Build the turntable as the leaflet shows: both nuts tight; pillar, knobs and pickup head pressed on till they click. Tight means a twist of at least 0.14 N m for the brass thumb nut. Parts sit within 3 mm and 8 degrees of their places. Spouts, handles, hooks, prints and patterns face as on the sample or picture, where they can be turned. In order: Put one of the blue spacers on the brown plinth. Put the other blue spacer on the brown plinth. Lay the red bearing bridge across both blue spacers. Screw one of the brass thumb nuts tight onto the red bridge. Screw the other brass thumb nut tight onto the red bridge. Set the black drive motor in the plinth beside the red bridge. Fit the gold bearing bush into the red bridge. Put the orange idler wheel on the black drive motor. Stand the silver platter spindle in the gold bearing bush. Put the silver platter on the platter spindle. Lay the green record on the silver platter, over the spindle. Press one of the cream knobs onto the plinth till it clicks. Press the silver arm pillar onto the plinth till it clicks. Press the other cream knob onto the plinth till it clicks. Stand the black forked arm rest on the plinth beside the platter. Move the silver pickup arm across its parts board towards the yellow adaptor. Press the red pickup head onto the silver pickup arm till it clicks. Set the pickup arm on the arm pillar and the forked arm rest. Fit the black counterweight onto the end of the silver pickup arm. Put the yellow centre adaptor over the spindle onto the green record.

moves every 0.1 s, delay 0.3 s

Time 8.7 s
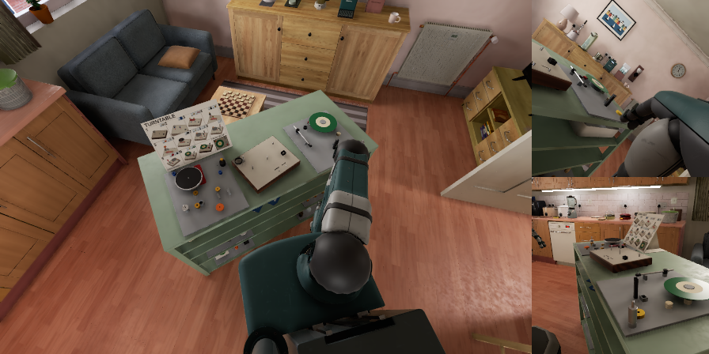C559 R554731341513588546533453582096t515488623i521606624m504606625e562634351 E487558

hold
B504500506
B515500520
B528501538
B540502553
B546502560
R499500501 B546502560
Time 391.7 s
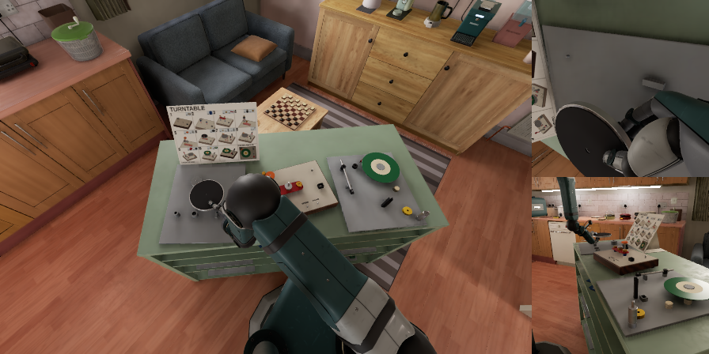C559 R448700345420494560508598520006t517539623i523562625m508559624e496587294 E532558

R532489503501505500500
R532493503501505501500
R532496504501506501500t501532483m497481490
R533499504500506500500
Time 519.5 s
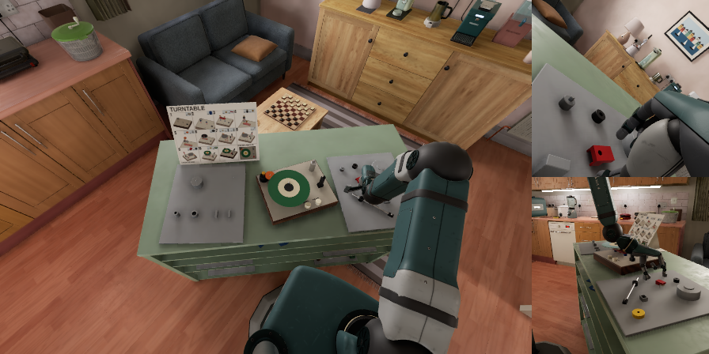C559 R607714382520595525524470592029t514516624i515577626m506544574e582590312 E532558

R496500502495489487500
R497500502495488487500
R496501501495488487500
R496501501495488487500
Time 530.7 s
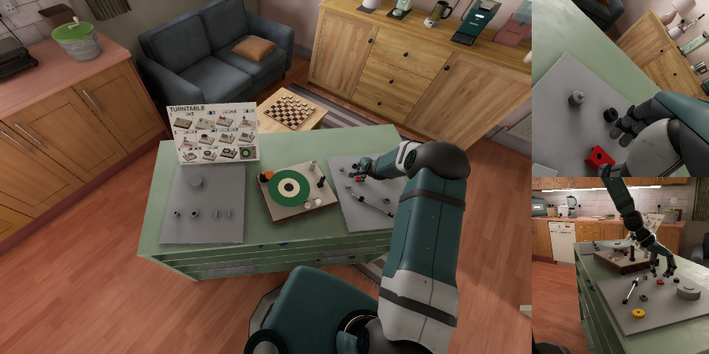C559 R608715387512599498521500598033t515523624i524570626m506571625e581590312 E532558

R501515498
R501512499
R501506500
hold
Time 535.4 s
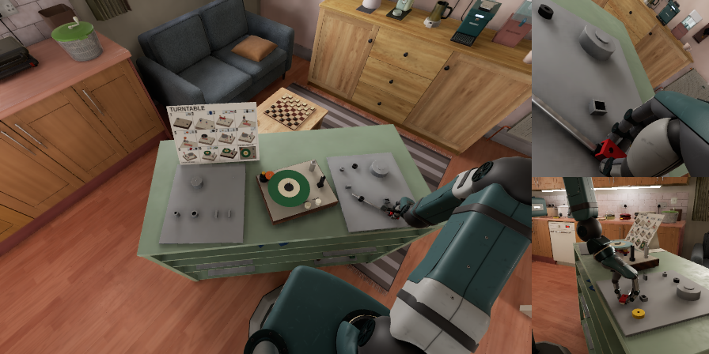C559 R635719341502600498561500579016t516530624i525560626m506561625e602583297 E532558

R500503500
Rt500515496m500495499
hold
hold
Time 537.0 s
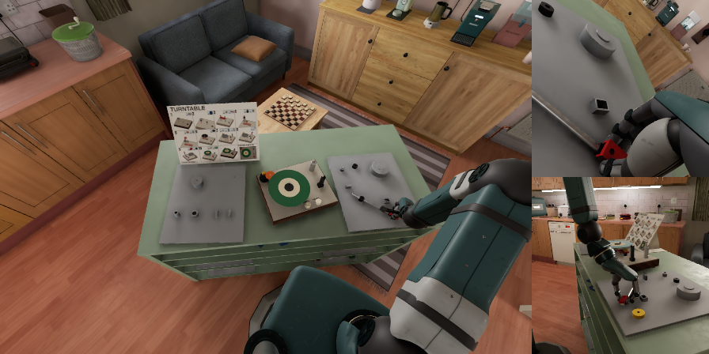C558 R635721342503600499561499579015t515528625i524558625m506559623e603584298 E532558

hold
R501501501500500500500
R500501500
hold
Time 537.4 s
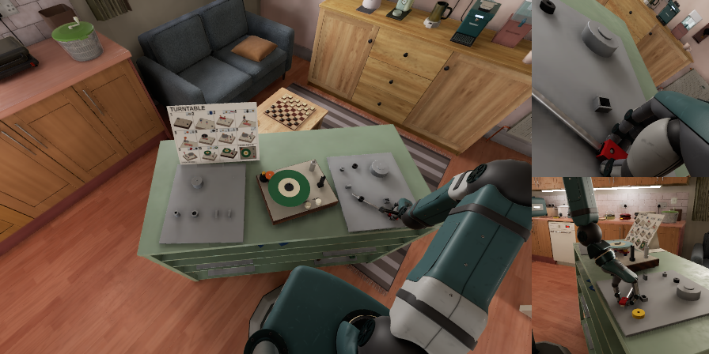C558 R635722342502600499561500579015t515529624i524558625m507560624e603586298 E532558

hold
hold
hold
R500500500
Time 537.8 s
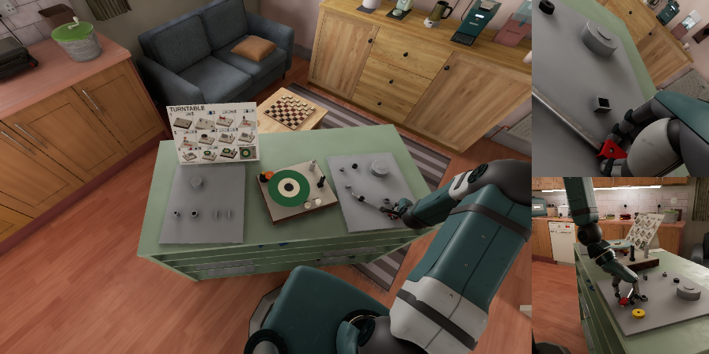C558 R635722342503600499561499579015t515529624i524559625m507560625e603585298 E532558

hold
hold
hold
hold
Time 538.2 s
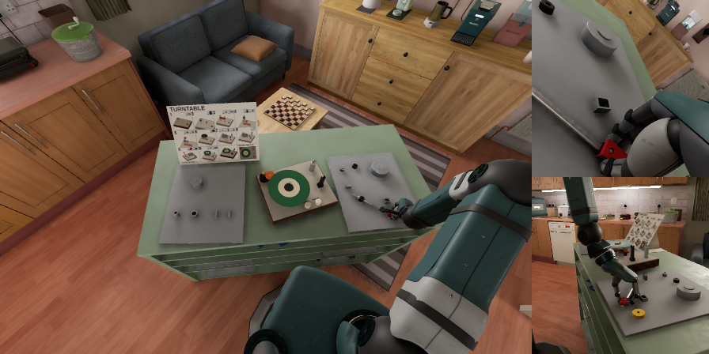C559 R635722342502600499561500579015t515529624i524559625m507560625e603585298 E532558

R500500500
hold
hold
hold
Rt502515496i499492498m499494497
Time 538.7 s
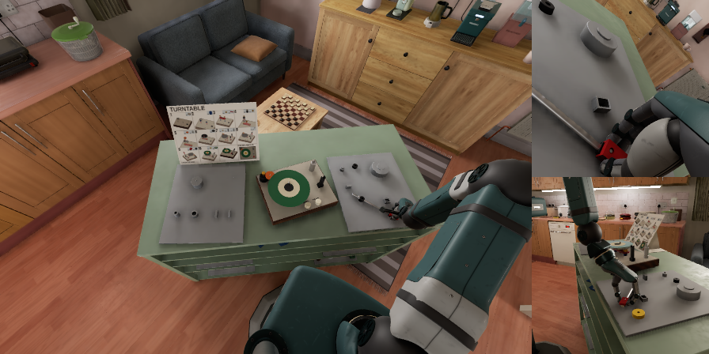C559 R635722342503600499561500579015t515529624i524559625m507560625e603585297 E532558

Rt500503500i500499500m500499500
Rt500498500i500502500m500502500
Rt500496500i500504500m500504500
Rt500495500i500508500m500506500
Rt500496500i500507500m500506500
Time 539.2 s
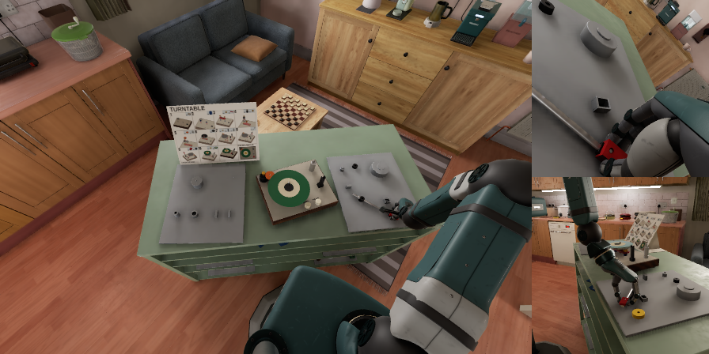C559 R635722342503600499561499579017t515528625i524560626m507561625e603585297 E532558

Rt501500500
Rm500501500
R500497500t500502500
R498489500t500501500
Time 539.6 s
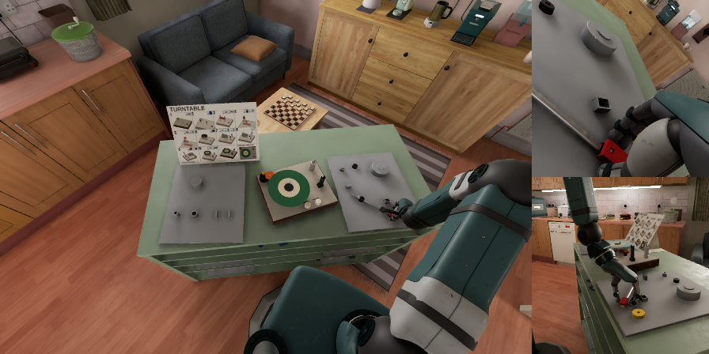C559 R635722342502600499561499579029t515524625i524568626m507568625e602585297 E532558

R492482503500499501500i500499500
R482478511501498502500
R472481517501497503500
R467489521502497503500
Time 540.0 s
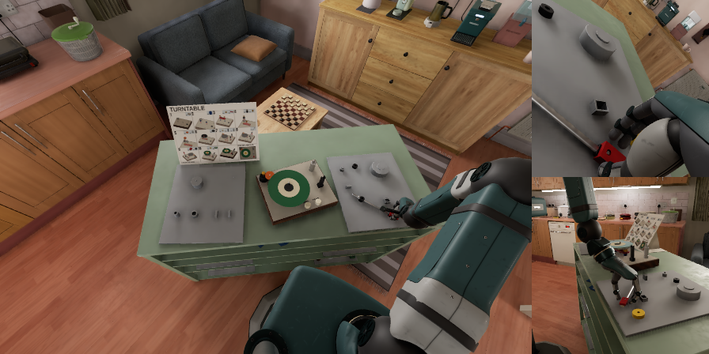C559 R633717342502600499561500579028t515525625i524568626m507568625e601581297 E532558

R467498521502497503500
R472503518501497503500
R479507514501498502500
R487509508501499502500
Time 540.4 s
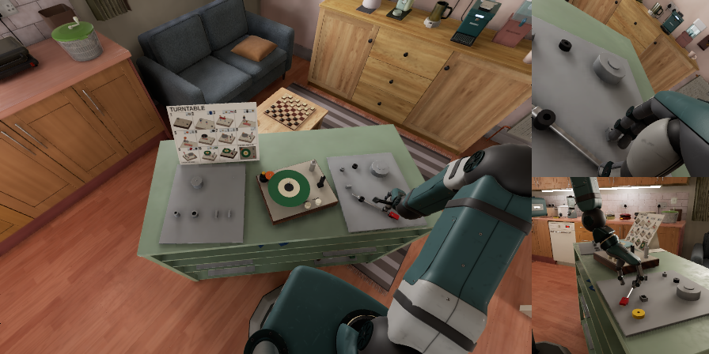C559 R621712350498600501557500582027t515525625i524567626m507568625e593576300 E532558

R493509503
R497505502
hold
hold
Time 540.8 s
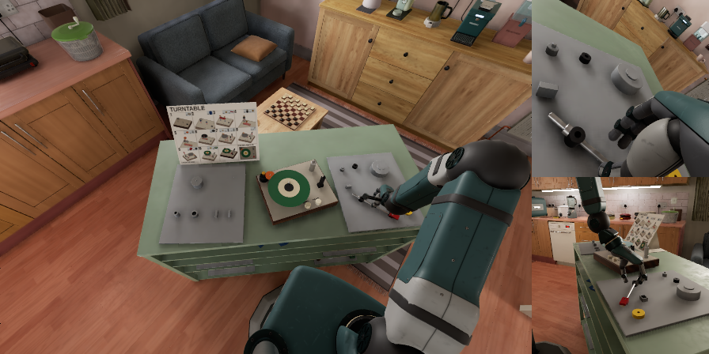C559 R614716354495600502556501583027t515525625i524567626m507568625e590579303 E532558

hold
Rt500502500i499498500
Rt501509498i499495499m499497499
Rt500502499i500498499m500499500
Rt501510498i500494499m500495499
Rt499498500i500501500m500501500
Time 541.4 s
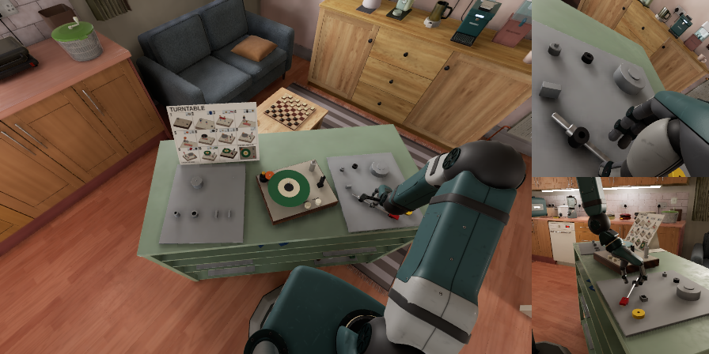C559 R614716354495600502556501583023t515528624i524566626m507567625e590580303 E532558

Rt500507498i499496499m500497499
Rt499497501i500501501m500500501
Rt500506499i500496499m500496499
Rt501513496i499493498m499493498
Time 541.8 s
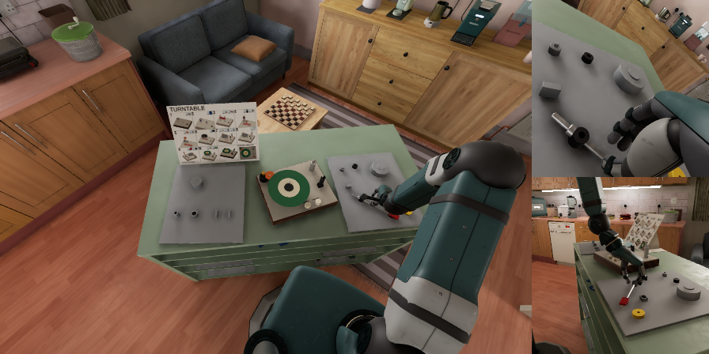C559 R614716354495600502556501583014t516534623i523562624m506564624e590580303 E532558

Rt500497501i500502500m500500501
R501502499
R502509499500500499500
R502514499
R501513499
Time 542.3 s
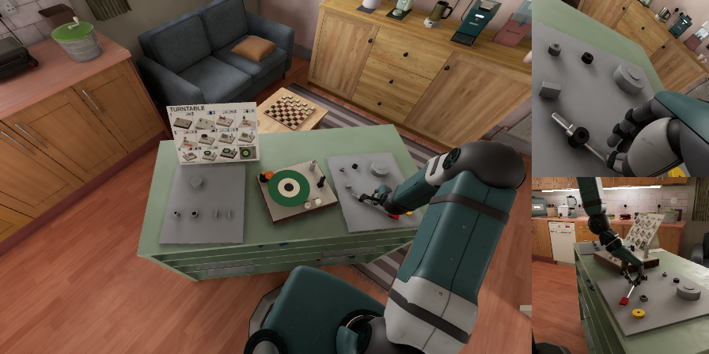C559 R614716354495600502556501583007t516538622i523560624m506561624e590580304 E532558

R500509499
R500504500
hold
hold
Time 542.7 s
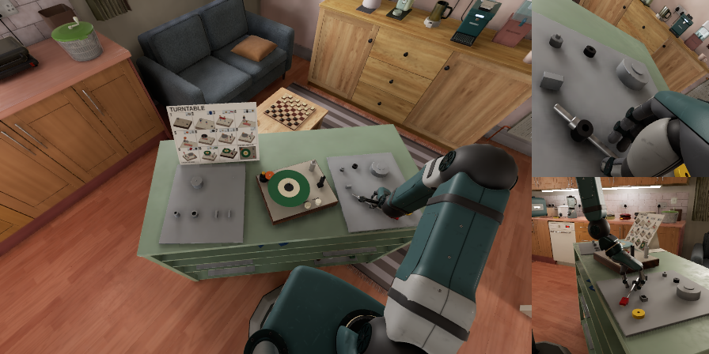C559 R615721354496600502556500583018t515531624i523564625m506563626e591584305 E532558

Rt500503500i500498500m500496499
Rt500504500i500496500m500494499
Rm500495500
Rt500504500i500496500m500496500
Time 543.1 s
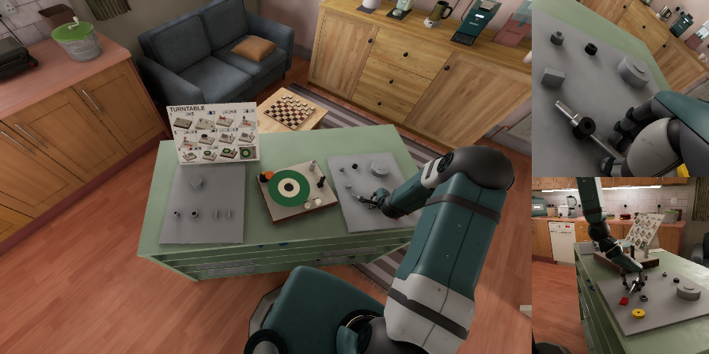C559 R615722354496600502556500583017t515531624i523563625m506563625e592585305 E532558

Ri500496500m500496500
Rt500503500i500496500m500495500
Rt500499500i500496500m500500501
Ri500496500m500501500
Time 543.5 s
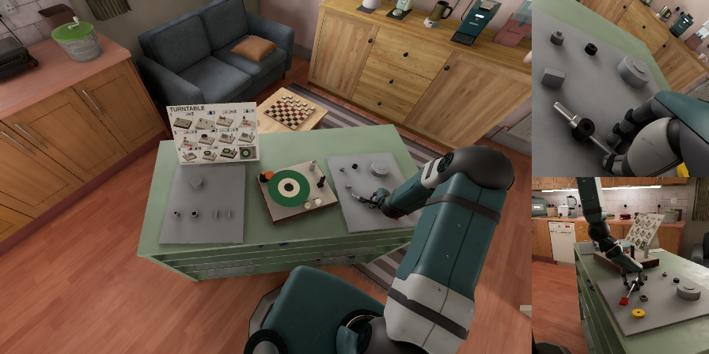C559 R615722354496600502556500583007t515535624i524558625m506557625e592585305 E532558

Ri500495500
Rt500505499i500500499m500496499
Rt501510498i499499499m500494498
Rt501514496i499497498m499493497
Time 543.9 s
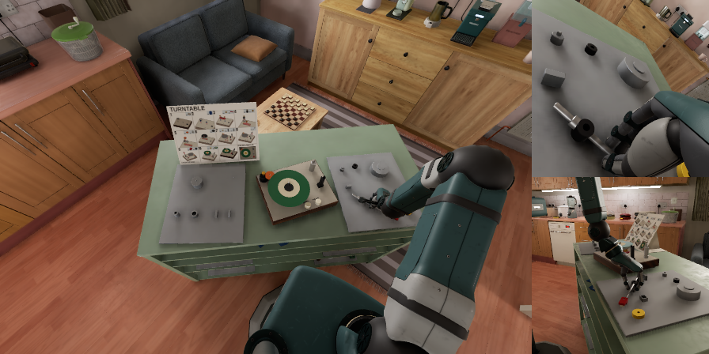C559 R615722354496600502556500583007t515534624i524554626m507557626e592585305 E532558

hold
Ri499495498m499493497
hold
R500499500
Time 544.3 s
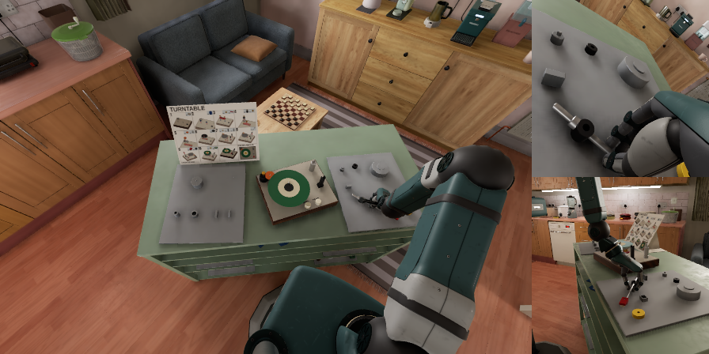C559 R615722354496600502556500583003t515537624i524555625m506555625e592585305 E532558

R500496500
R497489502500499500500
R492481506500498500500
R481475514500495499500
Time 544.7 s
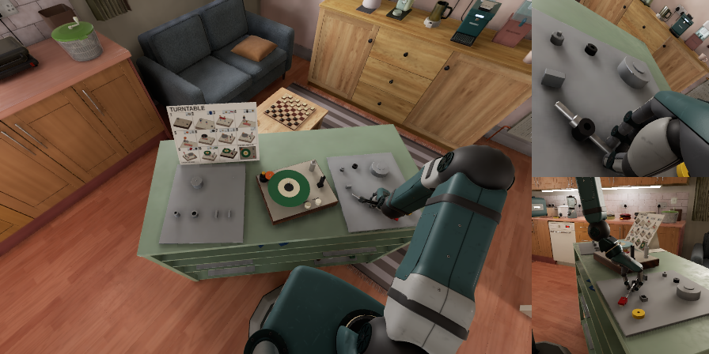C559 R615721354496600502556500583003t515537624i523555625m506554625e591584305 E532558

R470474522500491499500
R463474528499489499500
R461476529499489499500
R460476530500489499500
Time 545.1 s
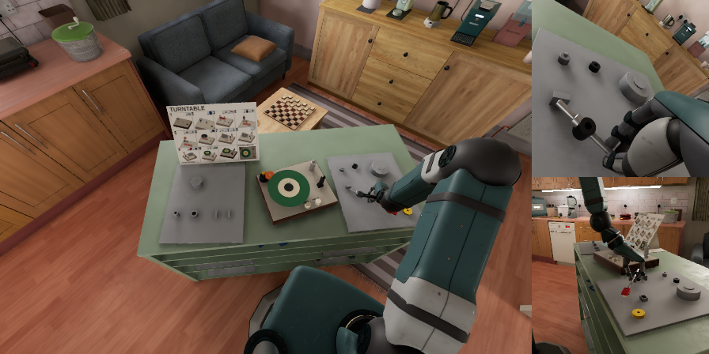C558 R607711360497600502549499587003t515537624i523555625m506554625e585576304 E532558

R459477531500489499500
R458478530499489499500
R458478530499489499500
R459479530500490499500
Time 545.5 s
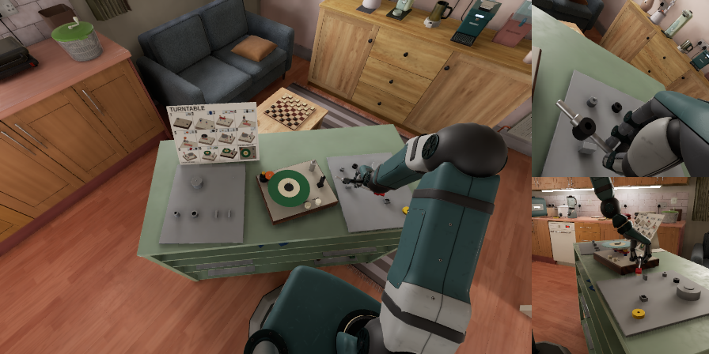C559 R591701372498600501533500594003t515537624i523555625m506554625e574570305 E532558

R460480530500490499500
R464485526500491499500
R469489522500493500500
R477495516500495500500
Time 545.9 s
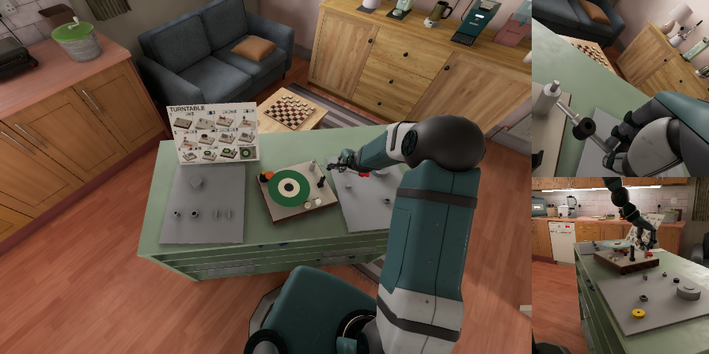C559 R574692385500600500518500598003t515537624i523555625m506554625e564568306 E532558

R486501510
R493503504
hold
R499500500
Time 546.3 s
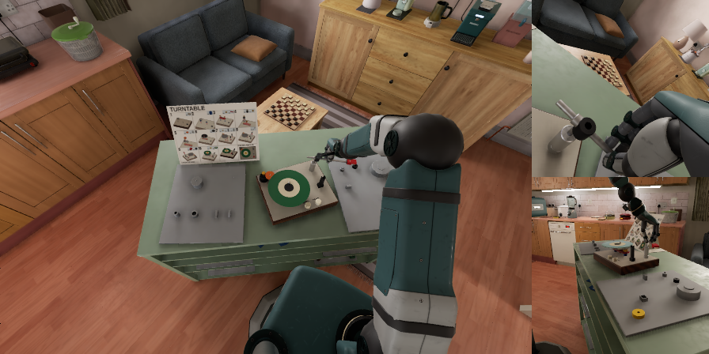C559 R564690392500600499510501600003t515537624i523555625m506554625e559569308 E532558

hold
R500500500500499500500
R500501500501497498500
R500502501502495496500
R500503501502496497500
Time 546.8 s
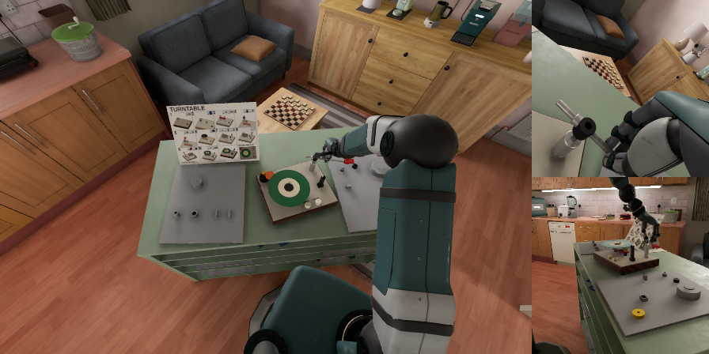C559 R563690393500600500510500600003t515537624i523555625m506554625e559570308 E532558

R500503501
R500503500
R501503500
R501503500
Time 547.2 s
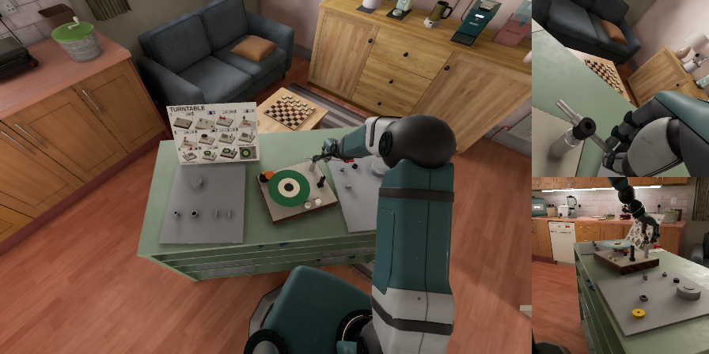C559 R563691393504600502505498600003t515537624i523555625m506554625e558570308 E532558

R500503500
R500502500
hold
hold
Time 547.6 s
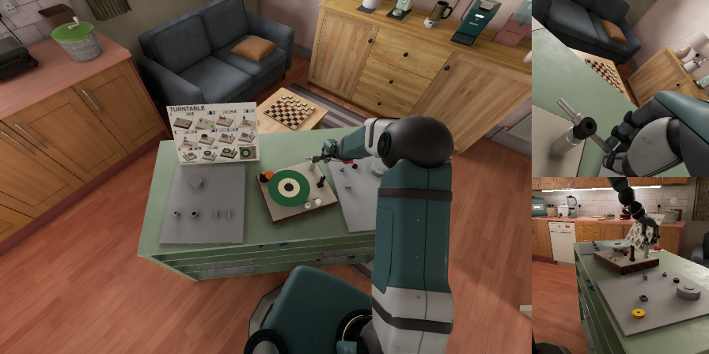C559 R563693393504600502505498600003t515537624i523555625m506554626e558571309 E532558

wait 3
R501500499
hold
hold
R501500500
R502500501
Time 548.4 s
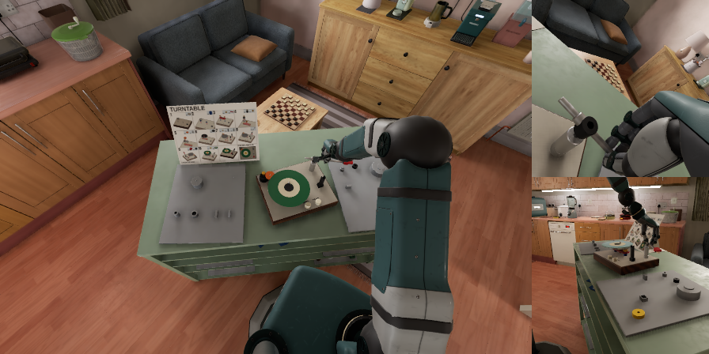C559 R563693393504600502505498600003t515537624i523555625m506554626e559571309 E532558

hold
R500500501
Rt500511496m500493496
R499500500
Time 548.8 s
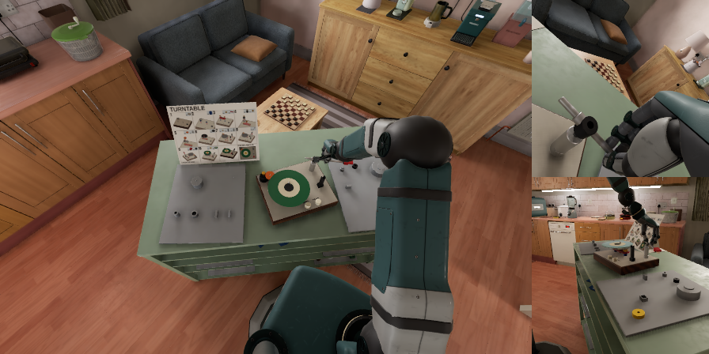C559 R564693394504600502505498600003t515537624i523555625m506555626e559572309 E532558

R499500499
R499500498
R500500498
R501500499
